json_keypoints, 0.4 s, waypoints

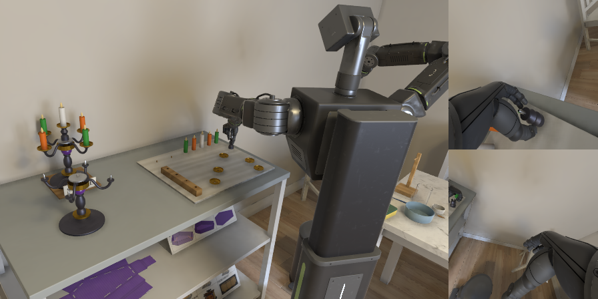R 483 -302 1184, 0 0 -100, 100 0 0, 81, tips 13 -10 103, 18 89 104, 3 90 105, -11 90 102, -24 88 86. L 709 121 876, 0 0 -100, -100 0 0, 39, tips 12 -14 104, 20 -65 105, 5 -65 106, -9 -33 56, -18 -33 51. Base. Camera -803 594 1543, 87 -25 -42, -24 -97 9
{"right": {"points": [482.8, -301.9, 1303.7, 432.3, -301.8, 1183.8, 532.9, -301.8, 1183.6], "thumb": [12.5, -10.4, 103.3], "index": [17.7, 89.0, 104.3], "middle": [3.3, 89.6, 105.3], "ring": [-10.5, 89.9, 102.2], "little": [-23.7, 87.8, 85.8]}, "left": {"points": [709.2, 120.4, 996.0, 679.5, 120.8, 876.1, 738.1, 121.0, 875.9], "thumb": [12.5, -13.8, 104.3], "index": [19.5, -64.9, 104.9], "middle": [5.4, -65.2, 105.6], "ring": [-8.6, -33.4, 55.5], "little": [-18.1, -32.8, 50.6]}, "base": [0.0, 0.0, 0.000]}

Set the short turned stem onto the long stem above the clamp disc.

{"right": {"points": [482.7, -301.9, 1303.7, 432.1, -301.8, 1183.8, 532.7, -301.8, 1183.6]}, "left": {"points": [708.8, 120.0, 964.1, 685.2, 120.6, 844.1, 732.3, 120.8, 844.1], "thumb": [12.6, -19.9, 104.4], "index": [19.5, -59.2, 105.0], "middle": [5.4, -58.0, 104.9], "ring": [-8.7, -33.3, 55.4], "little": [-18.1, -32.8, 49.6]}, "base": [-0.1, -0.3, 0.000]}
